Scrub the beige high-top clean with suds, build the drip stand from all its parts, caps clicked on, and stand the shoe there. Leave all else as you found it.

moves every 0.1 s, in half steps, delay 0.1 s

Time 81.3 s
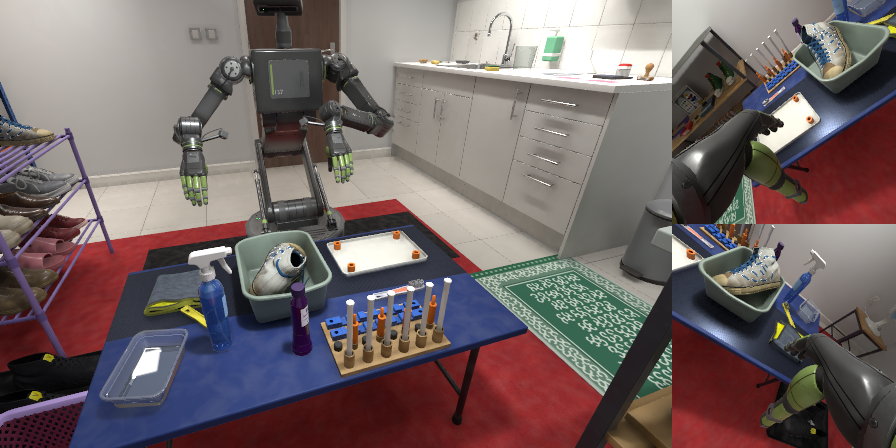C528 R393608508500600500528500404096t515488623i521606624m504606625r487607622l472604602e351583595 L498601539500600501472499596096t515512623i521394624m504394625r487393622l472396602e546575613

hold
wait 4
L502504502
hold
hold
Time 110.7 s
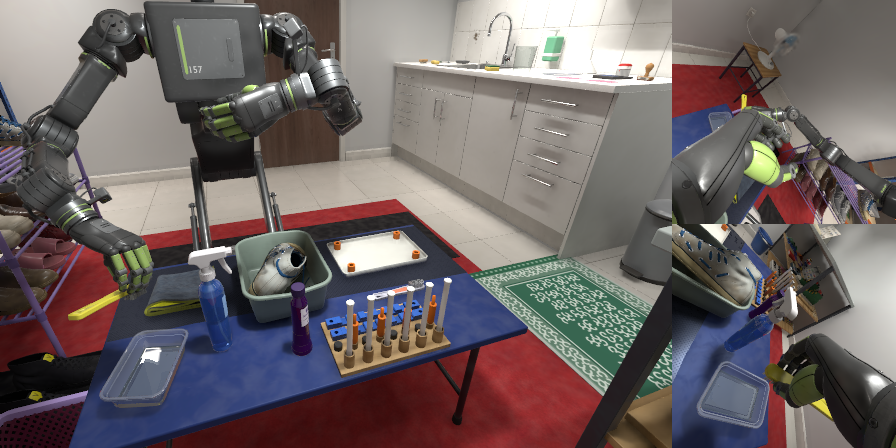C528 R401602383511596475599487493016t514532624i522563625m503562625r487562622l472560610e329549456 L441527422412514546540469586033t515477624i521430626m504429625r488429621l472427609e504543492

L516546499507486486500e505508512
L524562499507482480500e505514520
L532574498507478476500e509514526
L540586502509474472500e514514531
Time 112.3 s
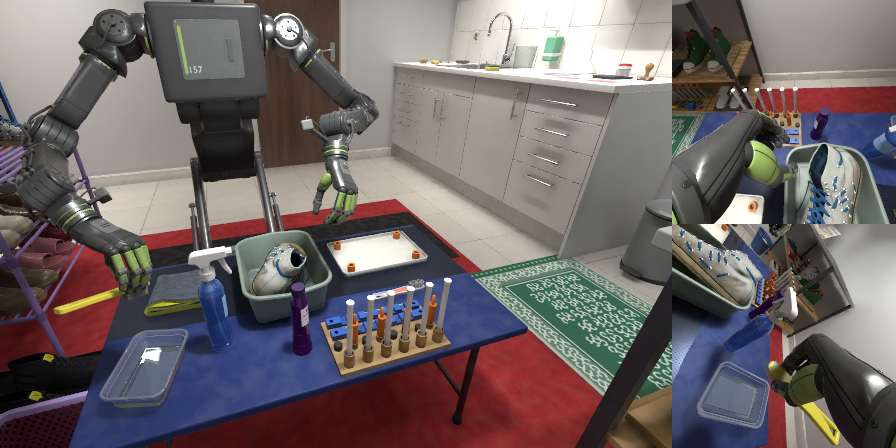C528 R401602383511596475599487493014t518533624i515565625m503561624r488556620l472560610e329549456 L494591436463590478434491574033t515477624i521430626m504429625r488428621l472427609e522549539

R502500502 L534496540476500463500e514482549
L520490539476504467500e514480545
Rt500540479i502472488r500498500 L508484538478508469500e514478539
L498480534479512473500e512476535
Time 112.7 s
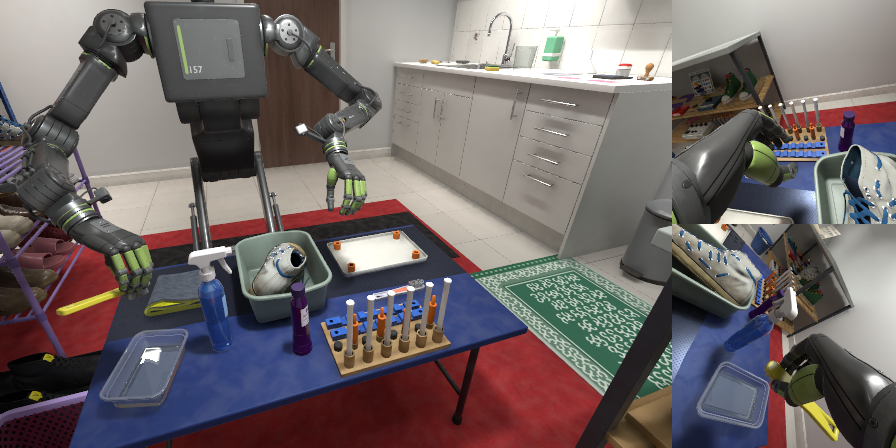C528 R401602383511596475599487493015t518533624i520565625m503561624r488558621l472560610e329549456 L500588443486592462437521575033t515477624i521430626m504429625r488428621l472427609e525544550

L488480533479514479500e512478531
Rt501541478i497474489r501494498 L482478531481516483500e511478527
L477478529483516485500e509480522
L477480527485514487500e509480518
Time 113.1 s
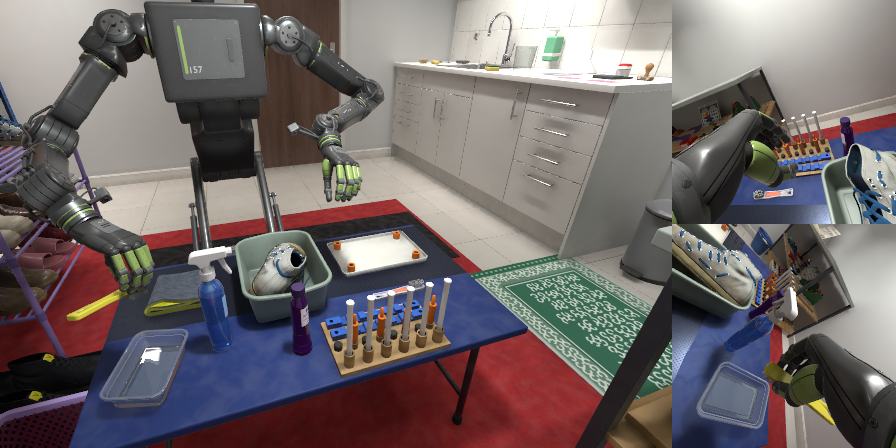C528 R401602383511596475599487493016t516532624i520564625m504562624r488560622l472560610e329549456 L497584449493587452449538577033t515477624i521430626m504429625r488428621l472427609e527540556

L477484523488514491500e509482514
L479486521490512495500
L483490517494510496500
L489494513496508496500
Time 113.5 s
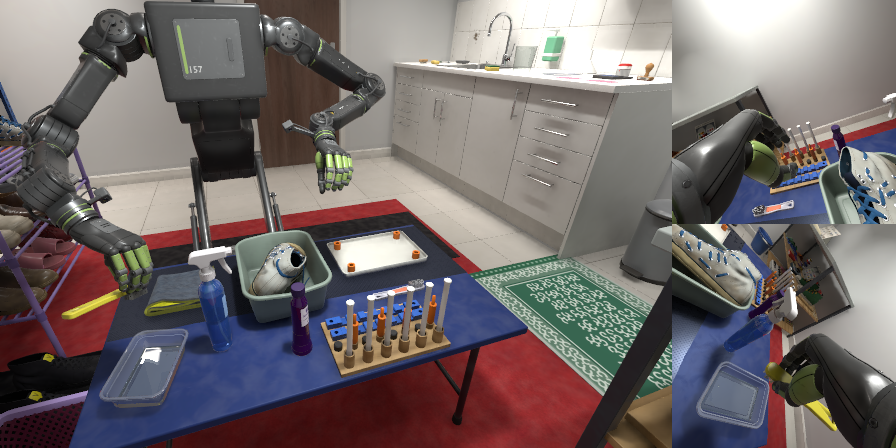C528 R401602383511596475599487493015t516532624i518564625m503562624r488559622l472560610e329549456 L492579453494583445460549578033t515477624i521430626m504429625r488428621l472427609e529535561

L494496508
hold
hold
Rt501541478i502474489
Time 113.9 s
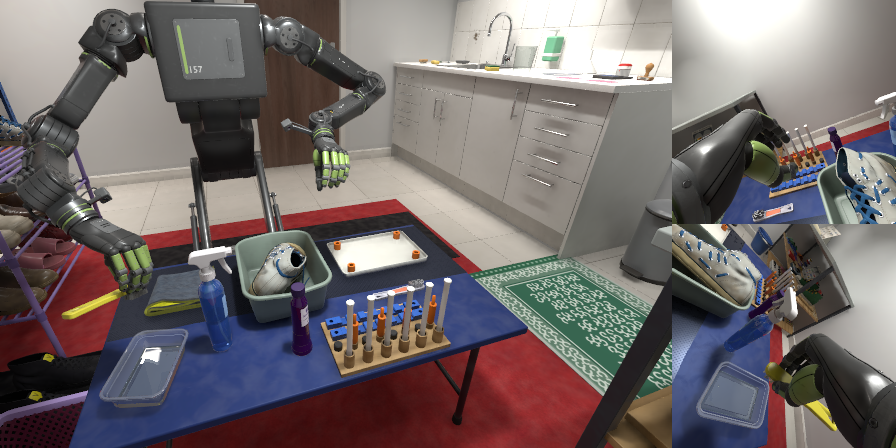C528 R401602383511596475599487493015t516532624i518564625m503562624r488559622l472560610e329549456 L491578454494583444462550578033t515477624i521430626m504429625r488428621l472427609e529535562

hold
Ri504473488m501489496
hold
hold
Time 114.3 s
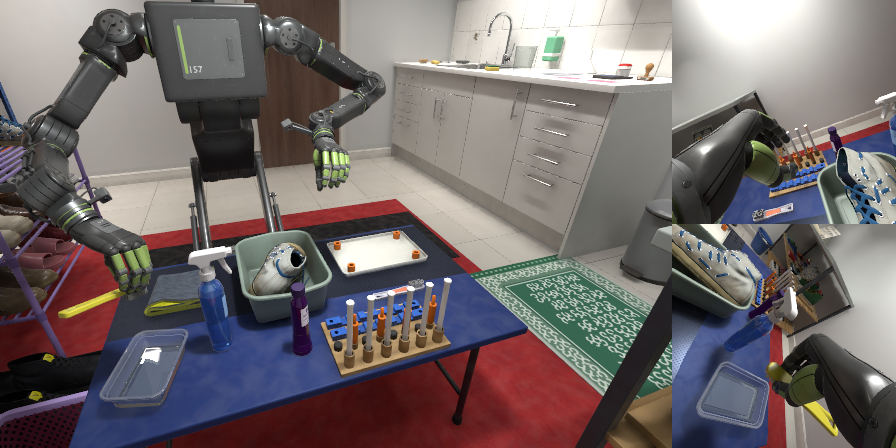C528 R401602383511596475599487493015t515532624i516564625m503561624r488558621l472560610e329549456 L491579454494583444461550578033t515477624i521430626m504429625r488428621l472427609e529535562

L502504504
Rt500541478i504473488
hold
hold
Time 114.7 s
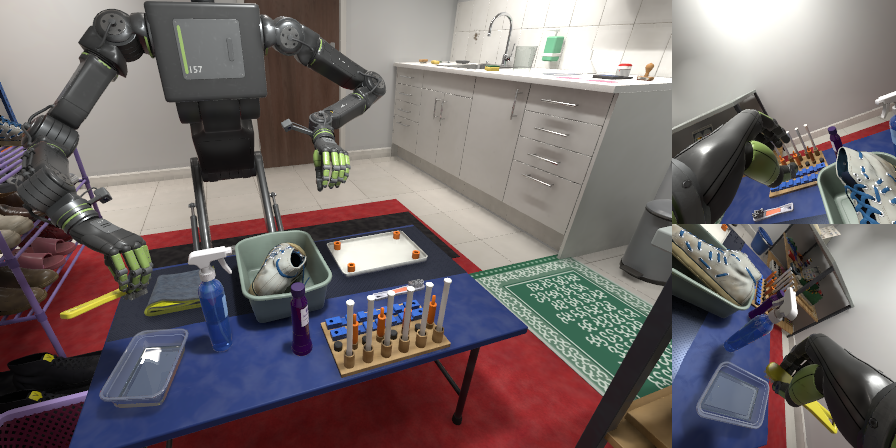C528 R401602383511596475599487493015t515532624i518564625m503562625r488559622l472560610e329549456 L491579454494583444461550578033t515477624i521430626m504429625r488428621l472427609e529535562

R515454523498498500500t500540479i501475489m502490495 L477530529t500503500i500496500m500496500r500497500l500496500
R530408543498498498500 L453558556498500500500e469530528
R535390550498498498500t501539480r500493497 L443568569t500503500
R537400552498496498500t501540479i504473488m501489495 L443568567
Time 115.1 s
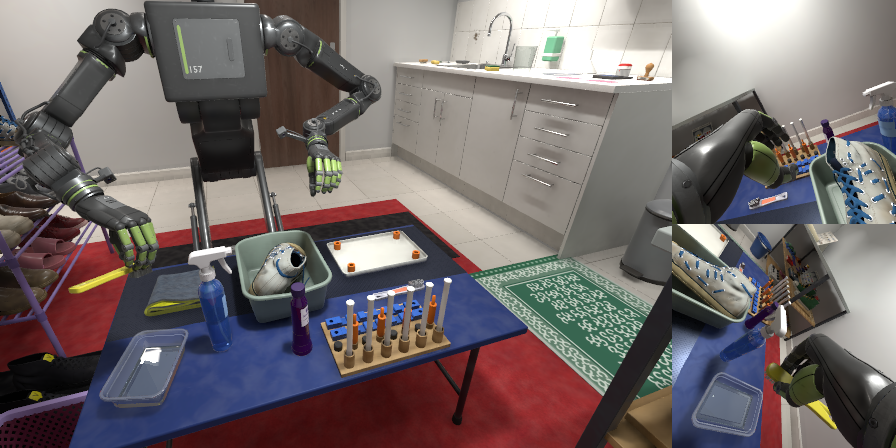C528 R406586390512596474599486495016t513532624i516563625m504562624r487560622l472560610e324546456 L483588463494582443461550577039t515480624i521426626m504426625r488426621l472424609e523540567

R547426566498494498500 L445570565
R558454581498494496500t502541478i502474488 L445568565
R569480593498494496500i498479491r501492497 L445568567
R573496597498494496500 L445566565e459524524
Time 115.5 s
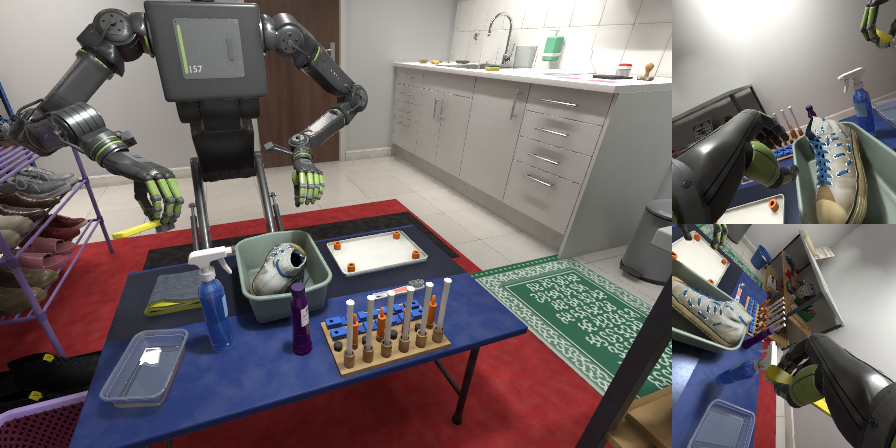C528 R416574404515595473599484499016t511531624i519562624m505562624r487562622l472560610e323545456 L472600475494582443461550577040t515481624i521426626m504425625r488426621l472423609e515545574

R573502601498492496500t505542478i501477490 L447564563
R573502601496492496500i499479491 L453560556
R573502601496494496500 L462554546
R573504601496494496500i501477490 L474546531
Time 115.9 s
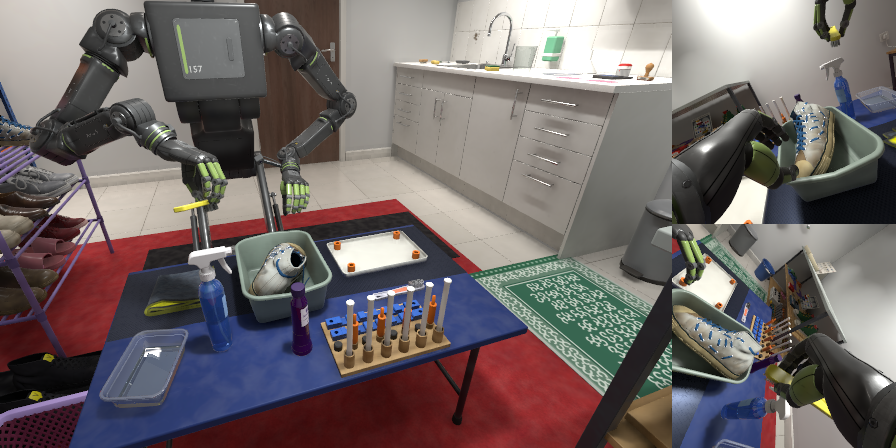C528 R434574428519594471598481505016t511531624i521562625m505562624r487562622l472560610e332555461 L460615489494582443461551577040t515481624i521426626m504425625r488426621l472423609e504551580

R573508601498492494500t506542478i499478491 L487540517
R569516595498492496500 L496536506
R556552575498494496500i503475489 L502522502
R541592556498496498500i501476490
